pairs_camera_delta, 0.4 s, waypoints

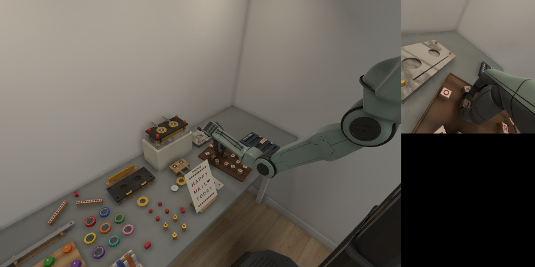R 118 102 1339, -6 79 61, 71 -40 58, 9, tips 19 36 149, 21 77 150, 8 52 89, -13 48 80. Base. Camera 931, 5 -79 -62

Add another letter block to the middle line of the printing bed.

position x=+0 y=-1 z=-1 rotation rx=+0.1 ry=+0.4 rz=-0.3 grip=-9 thumb thumb_x=+1 thumb_y=+14 thumb_z=-5 index index_x=+2 index_y=-14 index_z=-5 middle middle_x=+0 middle_y=+0 middle_z=-6 ring ring_x=+0 ring_y=+0 ring_z=-6
